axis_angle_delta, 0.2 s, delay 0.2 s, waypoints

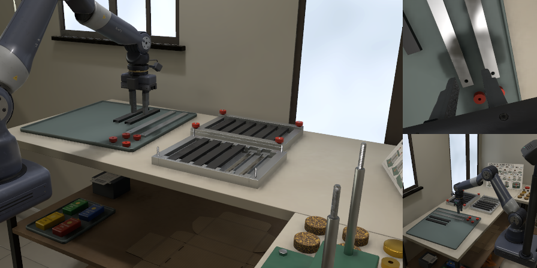R 584 -51 84, -1 0 -100, 6 -100 0, 35. Base. Camera -505 -889 445, 83 46 -31, 49 -87 1

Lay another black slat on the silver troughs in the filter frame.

position: 2.2 5.0 0.0; rotation: 0.16 -0.04 -0.99 2.8
base: 0.0 0.0 0.0
